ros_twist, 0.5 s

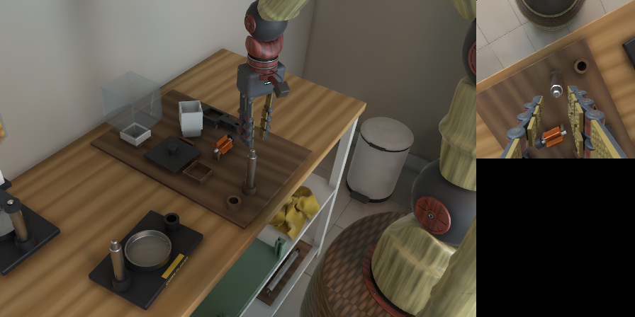R 494 -123 1016, -1 0 -100, 29 96 -1, 34. Camera -21 565 1674, 48 -59 -65, -74 -67 6

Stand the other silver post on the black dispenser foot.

twist: {linear: {x: -0.001, y: 0.002, z: -0.050}, angular: {x: 0.00, y: 0.00, z: 0.00}}
gripper: {position: 0.034}
